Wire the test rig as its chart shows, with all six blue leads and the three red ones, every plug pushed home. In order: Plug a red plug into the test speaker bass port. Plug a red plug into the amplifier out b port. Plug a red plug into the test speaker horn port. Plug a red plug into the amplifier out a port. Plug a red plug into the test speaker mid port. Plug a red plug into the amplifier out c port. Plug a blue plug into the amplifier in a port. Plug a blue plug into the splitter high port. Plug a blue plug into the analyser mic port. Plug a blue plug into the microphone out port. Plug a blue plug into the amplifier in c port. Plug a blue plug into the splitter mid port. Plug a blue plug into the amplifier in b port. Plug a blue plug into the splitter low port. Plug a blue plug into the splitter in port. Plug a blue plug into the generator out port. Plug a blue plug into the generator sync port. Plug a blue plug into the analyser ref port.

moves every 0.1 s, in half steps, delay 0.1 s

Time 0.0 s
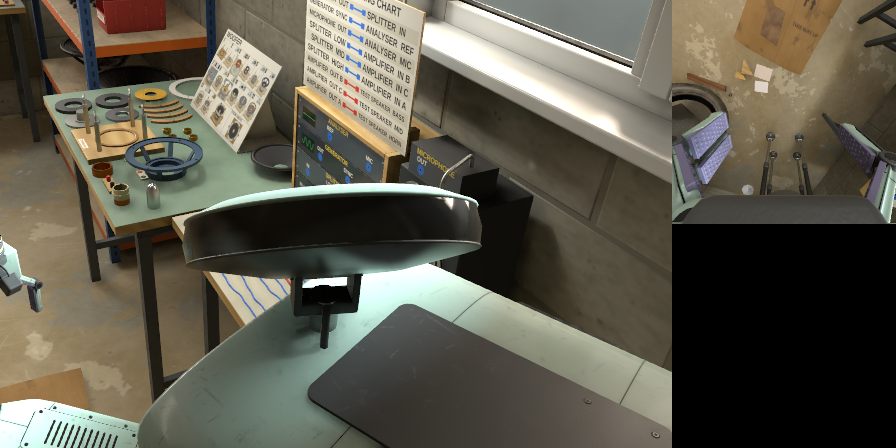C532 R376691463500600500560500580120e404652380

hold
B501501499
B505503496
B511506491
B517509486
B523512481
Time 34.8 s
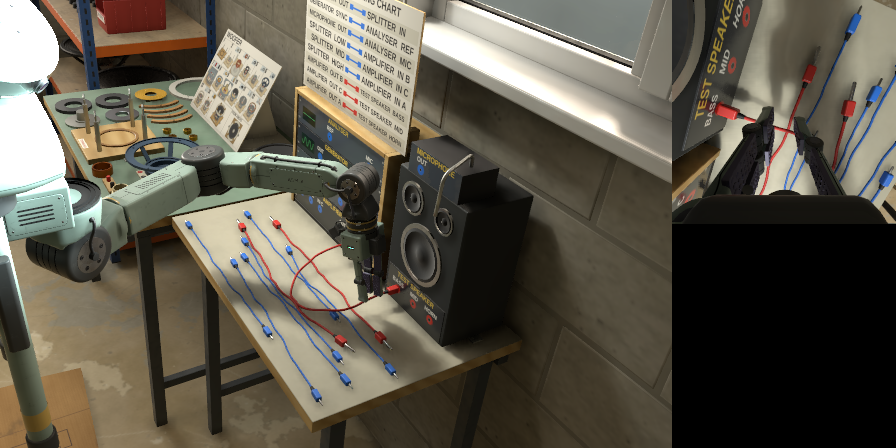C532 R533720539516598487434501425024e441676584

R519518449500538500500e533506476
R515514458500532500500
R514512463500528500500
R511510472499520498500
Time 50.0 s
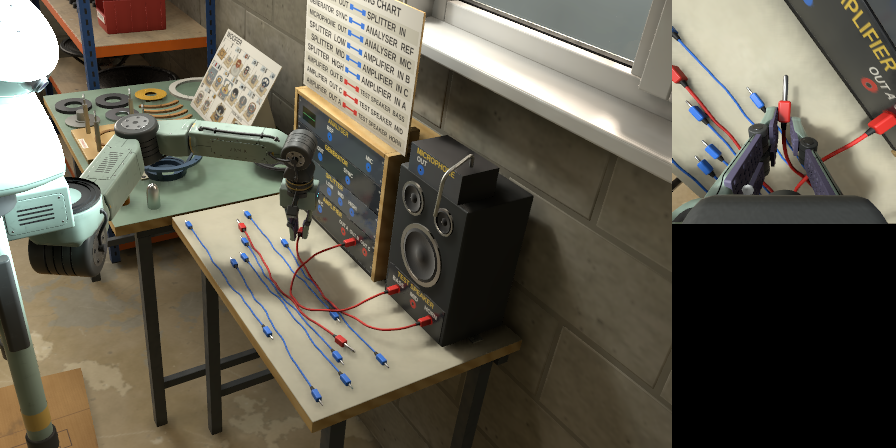C532 R494721598504598521598500479014e402666597

R511488495500536500500
R513488494500538500500
R515488494500538500500e500498500
R515490496500538500500e502498499
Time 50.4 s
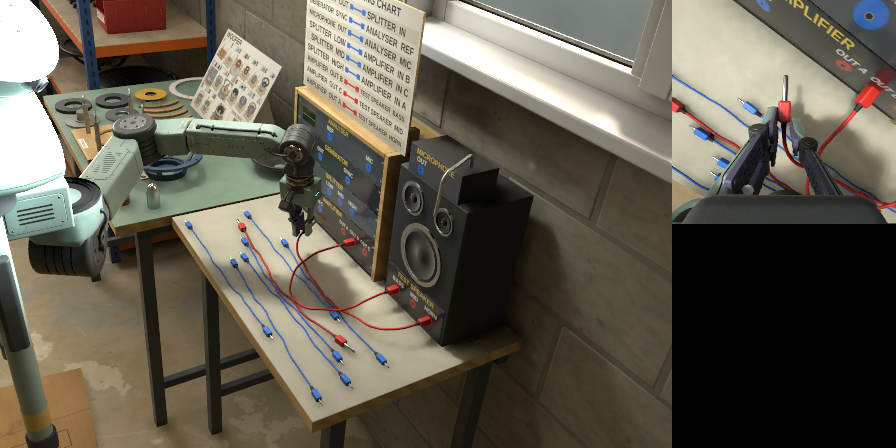C532 R497718597509598519588500453014e402667598

R513494496500538500500
R513496494500538500500
R513500494500536500500
R515504496500534500500e500502500
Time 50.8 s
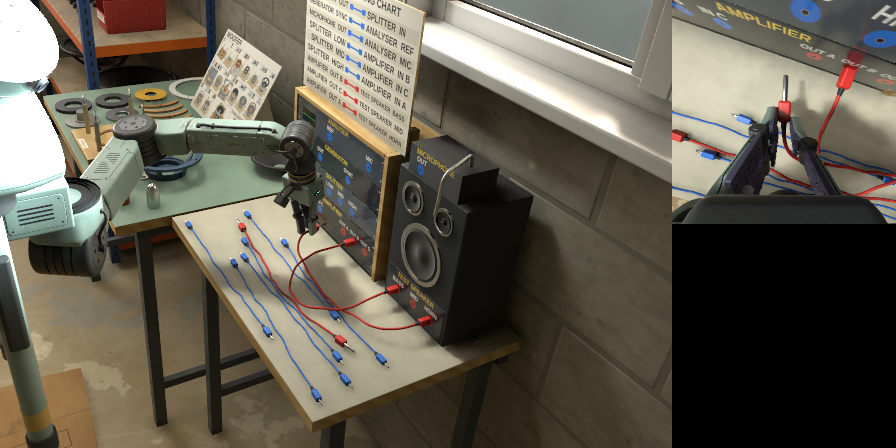C532 R500716596514598515572501431014e402668598

R516510499500530500500
R516514504500524500500
R519520507499514498500
R517522510
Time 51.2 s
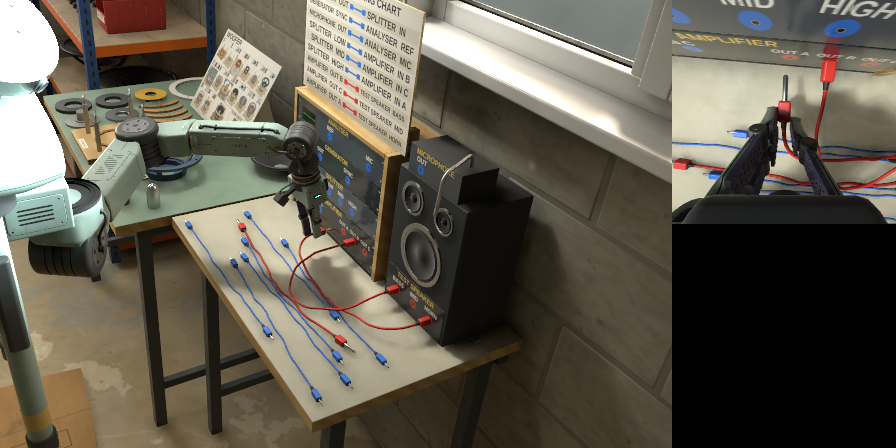C532 R503718596517598512555501416014e403669598

R512516505
hold
hold
hold
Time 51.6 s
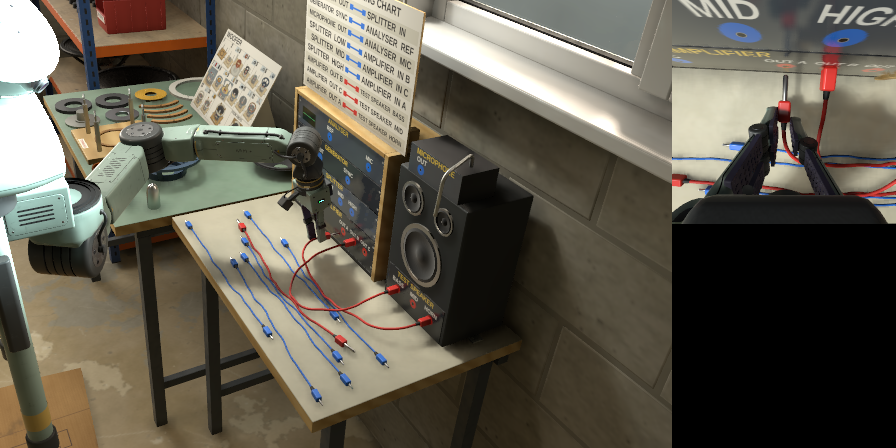C532 R506721597518598511553500415014e405671598

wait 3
R505498505501502502500
R511498509501504502500
R515500510
R515500510
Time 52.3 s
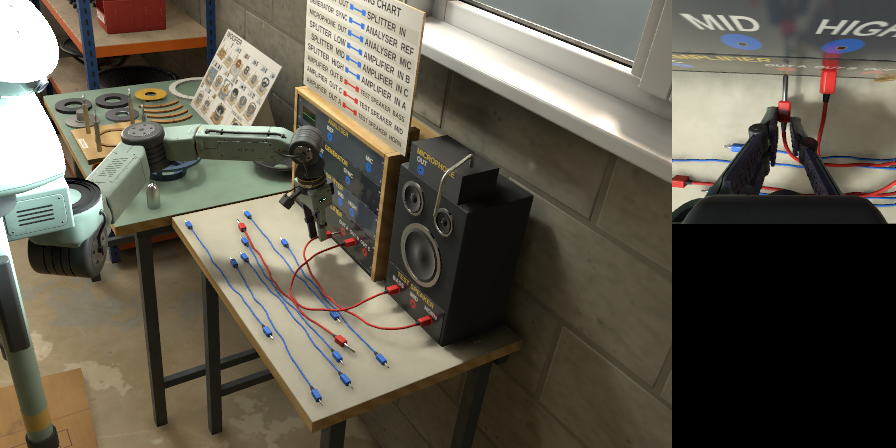C532 R507721598517598511552501415014e406671597

R517500510
R520500511501500498500
R522502510
R522500512
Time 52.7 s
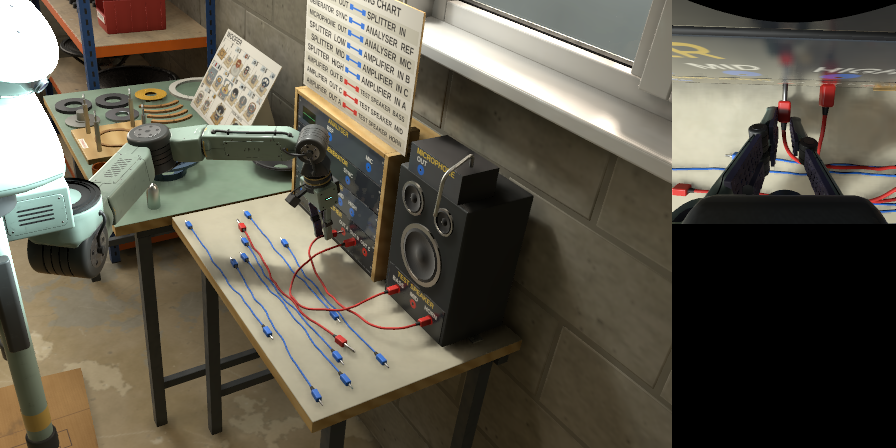C532 R510721600517598511552500415014e410672597

R523500514501500498500
R525500516
R522502512e512494497
R515502508
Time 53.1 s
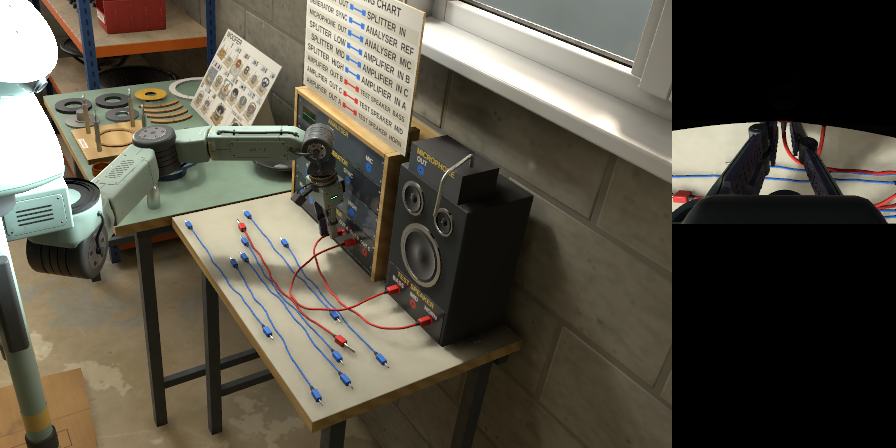C532 R513721602517598511552500415014e413672596

hold
R507498504
R502498501501500498500
R498498499
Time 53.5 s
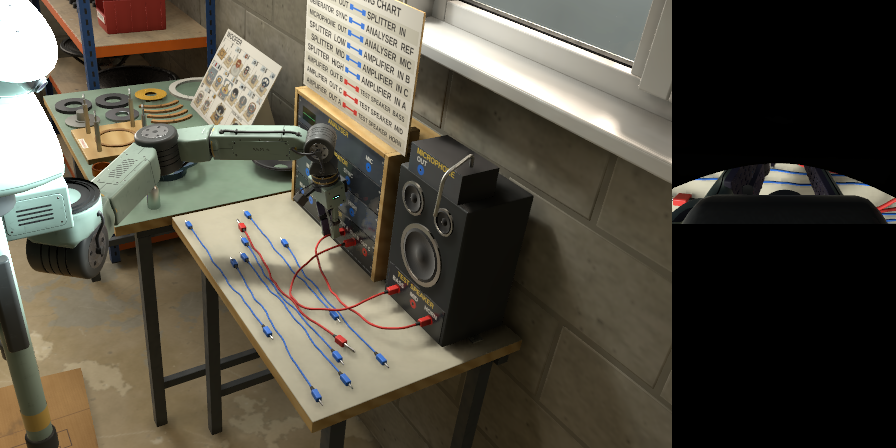C532 R514721602517598511552500415014e414671596

R496498499500500500500
hold
hold
R498500499500500500510
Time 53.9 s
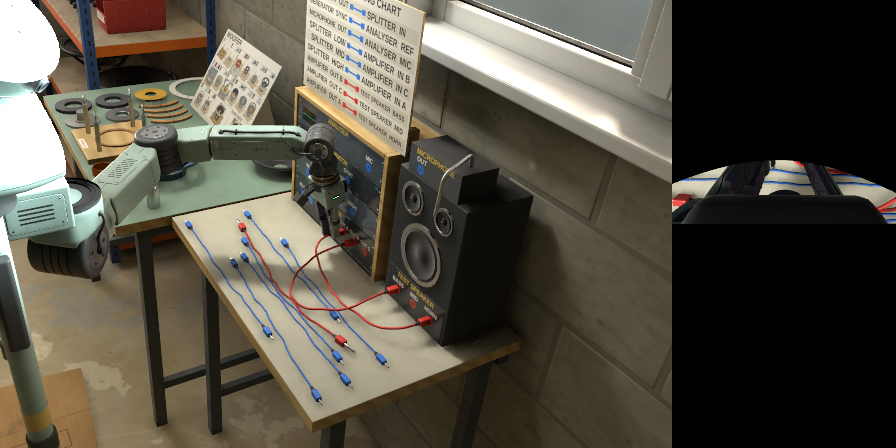C532 R514721602518598511552500415014e413671596

hold
hold
hold
R498496499
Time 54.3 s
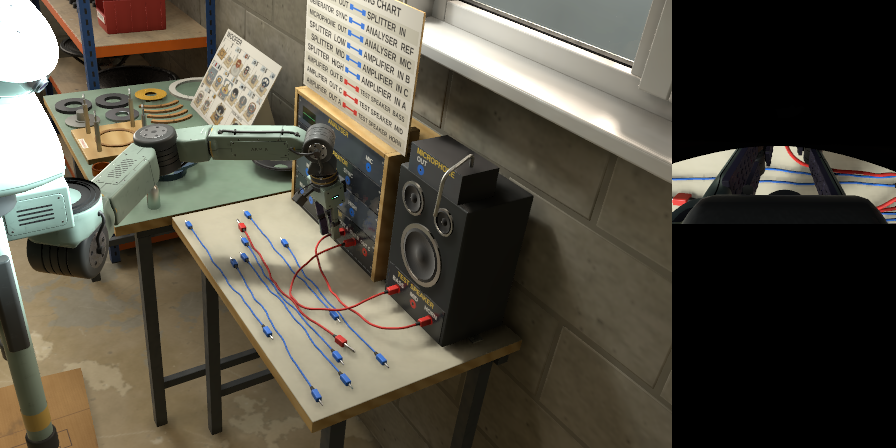C532 R514721602518598511552500415024e413671596

R485484492
R474470482
R473466464500508500500
R479470448500520500500
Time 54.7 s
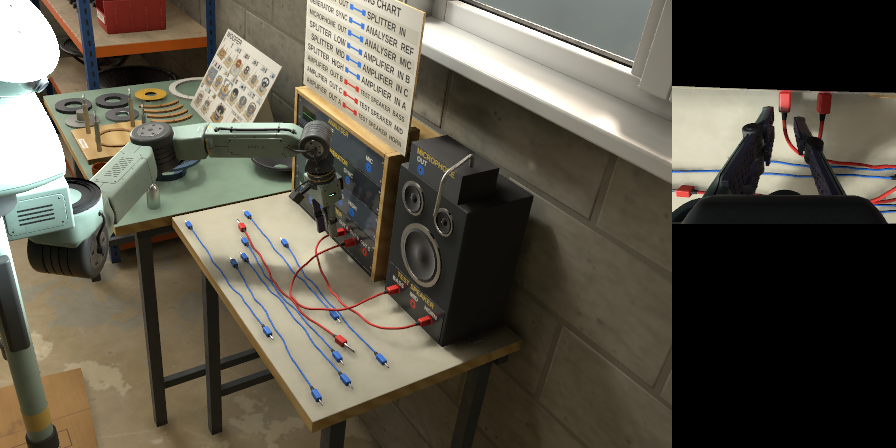C532 R511718600518598511552500415024e410670596

R493478433500532500500e494488500
R504484428499536502500e512492497
R509490421499540502500e515494496
R507494421500540500500
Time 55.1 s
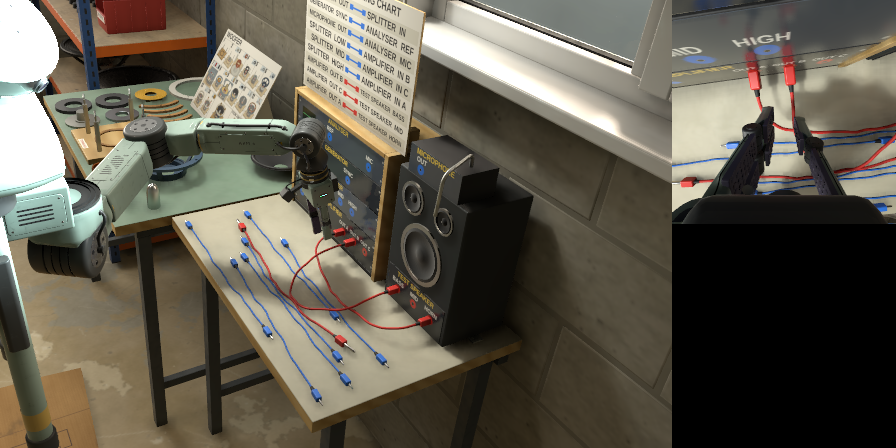C532 R509713588520598508534501406024e409668596

R503500422500540500500
R501504423498540501500
R500508421498540501500
R502512420500542500500e522510496
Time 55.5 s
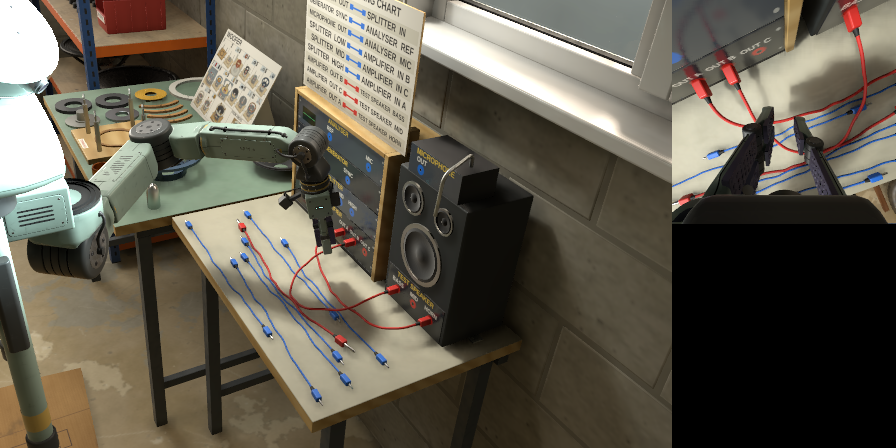C532 R510713571521598502506501400024e412669596

R503514424500540500500e526506495
R505516422498540501500e531508491
R507518421498540501500e535514490
R510520424500540500500e535516490
